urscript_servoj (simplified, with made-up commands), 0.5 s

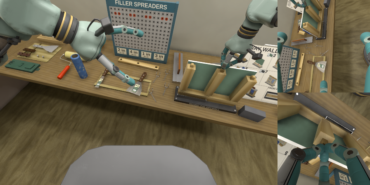R joints 101 47 -105 66 132 -104 -24, 589 -405 277, 0 0 -100, 26 97 0, 0, tips 0 -6 147, 7 5 146, -6 5 147. L joints 78 41 -48 128 -114 90 -111, 423 38 440, 22 -71 -67, -97 -20 -10, 142, tips 0 82 147, 71 -41 147, -71 -41 147. Torso joints 462. Base. Head 0 51. Camera 103 -1 691, 62 0 -79, 0 -100 0
right: servoj([1.7562, 0.8145, -1.8328, 1.1559, 2.2981, -1.8120, -0.4221])
right: rq_move(255)
right: set_thumb([0.000, -0.006, 0.147])
right: set_index([0.007, 0.005, 0.146])
right: set_middle([-0.006, 0.005, 0.147])
left: servoj([1.3653, 0.7089, -0.8454, 2.2345, -1.9810, 1.5631, -1.9359])
left: rq_move(0)
left: set_thumb([0.000, 0.082, 0.147])
left: set_index([0.071, -0.041, 0.147])
left: set_middle([-0.071, -0.041, 0.147])
set_torso([0.462])
set_base([0.000, 0.000, 0.0000])
set_head([-0.0004, 0.8988])

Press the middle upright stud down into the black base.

right: servoj([1.6967, 0.8138, -1.8201, 1.1463, 2.2483, -1.7537, -0.4541])
right: set_thumb([0.000, 0.000, 0.144])
right: set_index([0.001, 0.001, 0.142])
right: set_middle([0.001, 0.000, 0.142])
left: servoj([1.3655, 0.7056, -0.8487, 2.2275, -1.9820, 1.5628, -1.9398])
set_base([0.000, 0.000, 0.0002])
